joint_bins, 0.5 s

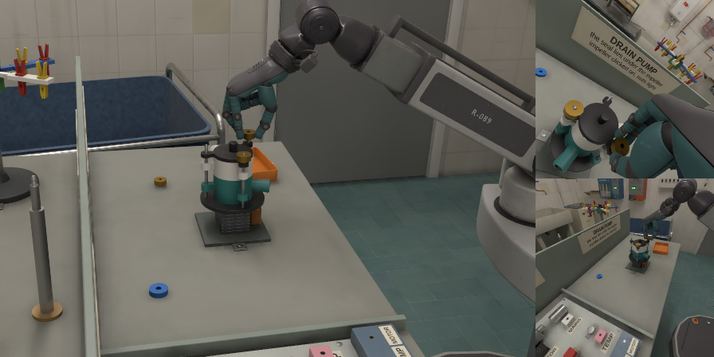R joints -6 118 74 -6 -82 9, 646 62 178, 0 0 -100, 100 -7 0, 18, tips 15 29 122, 23 61 123, 6 62 123, -8 28 67, -16 30 58. Torso joints 474. Base. Camera 734 1309 667, -9 -90 -42, -100 8 4

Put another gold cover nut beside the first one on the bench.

138 130 142 131 127 122 8 128 126 128 128 129 128 128 129 129 128 128 127 128 129 127 128 128 128 128
